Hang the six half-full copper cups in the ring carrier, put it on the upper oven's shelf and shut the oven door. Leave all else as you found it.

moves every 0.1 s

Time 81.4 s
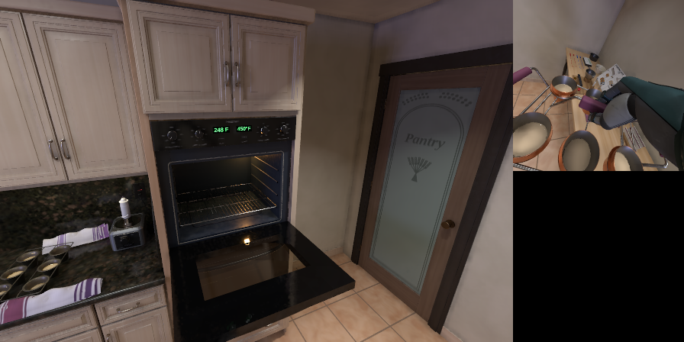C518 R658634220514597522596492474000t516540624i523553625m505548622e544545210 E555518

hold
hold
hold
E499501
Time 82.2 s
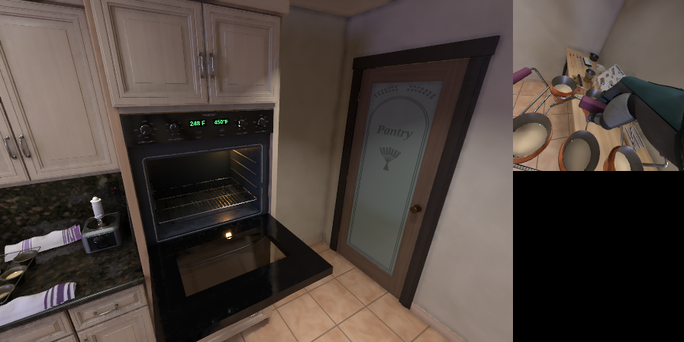C521 R658633242511597524599492488000t516540624i523553625m505548622e546544216 E547520

E371537
E356542
E353543
E361540
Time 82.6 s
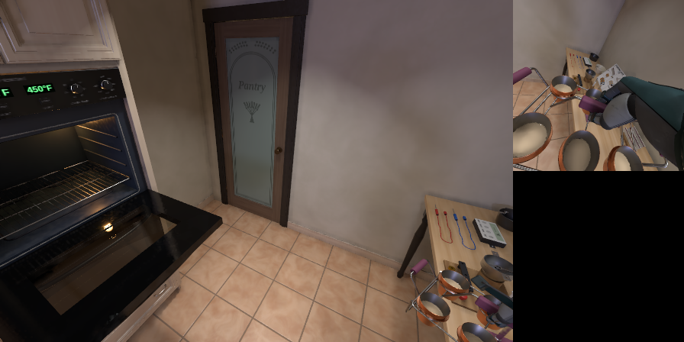C531 R623629327496597526589492545000t516540624i523553625m505548622e545540243 E513530

E380535
E408527
E443517
hold
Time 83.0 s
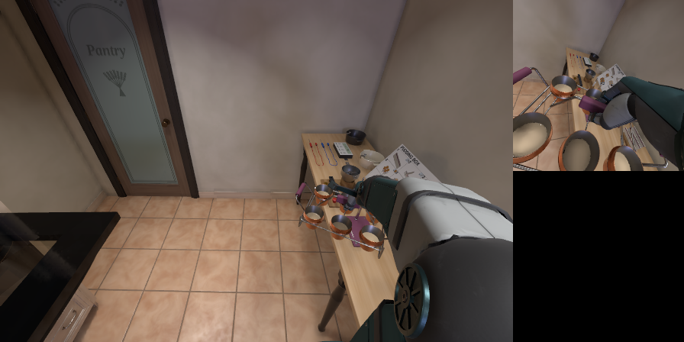C538 R568626371485597522560492579000t516540624i523553625m505548622e534537262 E487538

hold
hold
Rt505516494i497485494m500497498
hold
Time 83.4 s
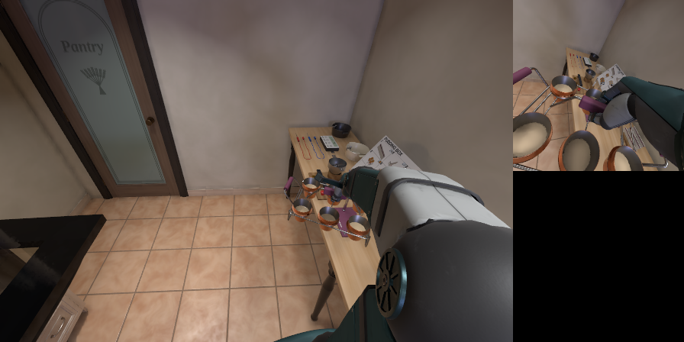C539 R563626374484597521557492582000t516540624i523554626m505548622e533537263 E485538

hold
Ri496484493
B502500502
B506500506
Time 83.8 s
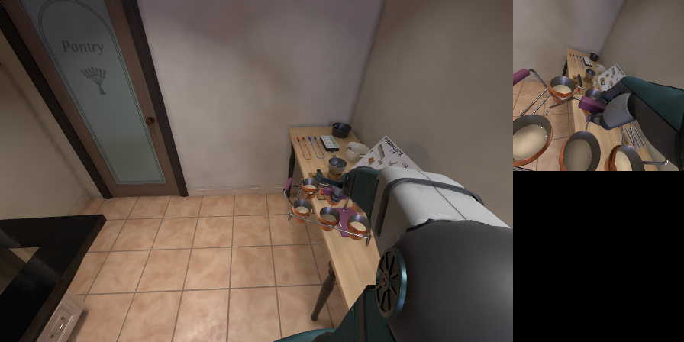C539 R563626374484597521557492582000t516540624i524553626m505548622e533537263 E485538

B511500510
R499497501 B517500514
B522500517
B526500520
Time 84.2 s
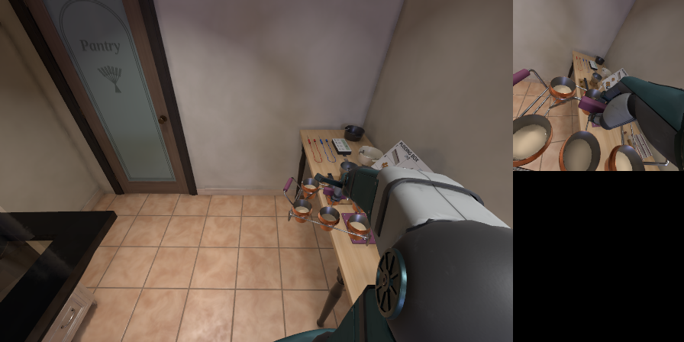C539 R563626374484596521557492582000t516540624i524553626m505548622e533537263 E485538

R499497500 B531500524
B536500529
B540501535
B544501541
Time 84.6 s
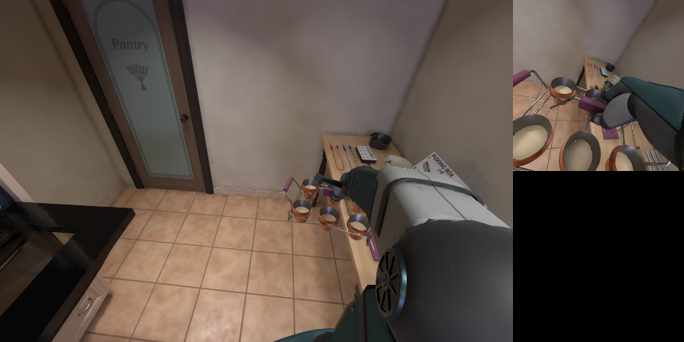C539 R562626374484596521557492582000t516540624i524553626m505547622e532537263 E485538

B548501544
B552501548
B555502553
B558502558
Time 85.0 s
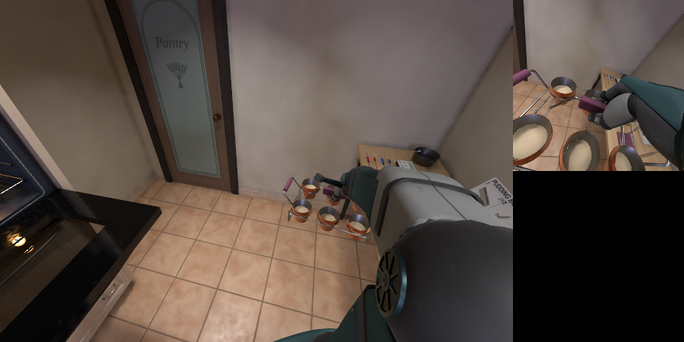C539 R562626374484596521557492582000t516540624i524553626m505547622e532537263 E485538

B561503562
R498497500 B564503565
B567504567
B568504569
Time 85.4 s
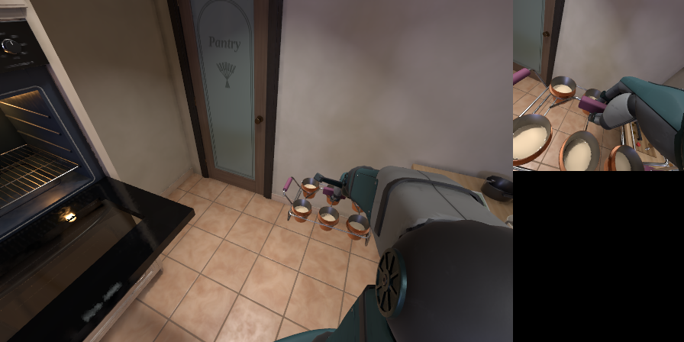C539 R562626374484596521557492582000t516540624i524553626m505547622e532537263 E485538

B570504570
B572504571
B573505574
Rt506516493m500499499 B573505575
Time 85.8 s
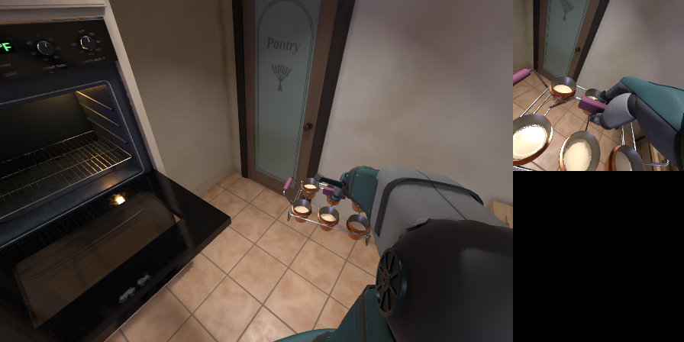C539 R562626374484596521557492582000t516540624i524553626m505547622e532537263 E485538

B573505573
B574505573
B573505572
B571505571
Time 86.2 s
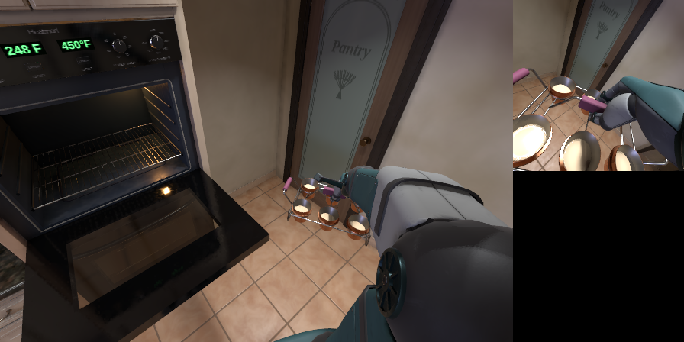C539 R562626374484596521557492582000t517540623i524553626m504548622e532537263 E485538

B571505571
B569505568
B568505567
B566505565
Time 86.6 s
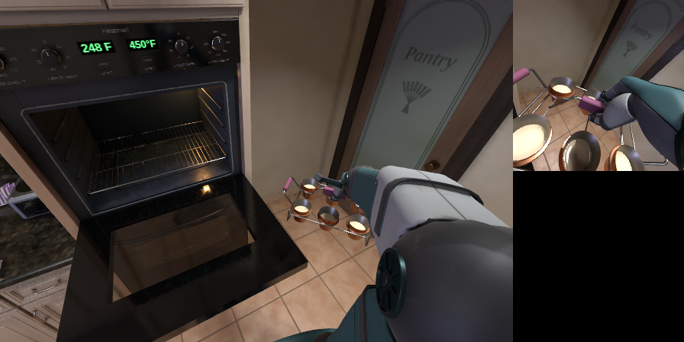C539 R562626374484596521557492582000t517540623i524553626m504548622e532537263 E485538

B563504561
B560504558
B556504555
B553504551
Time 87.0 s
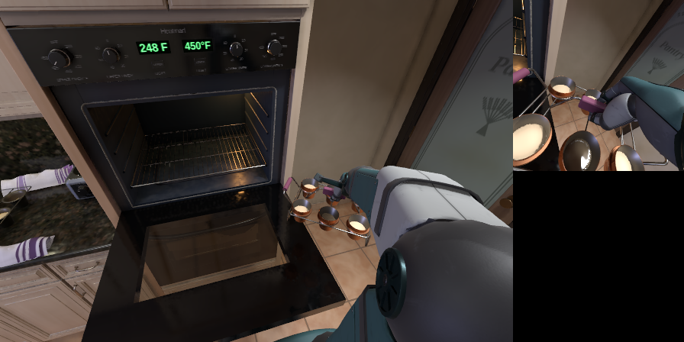C539 R562626374484597521557492582000t517540623i524553626m504548622e533537263 E485538

B550503546
B546503542
B542502537
B538502532
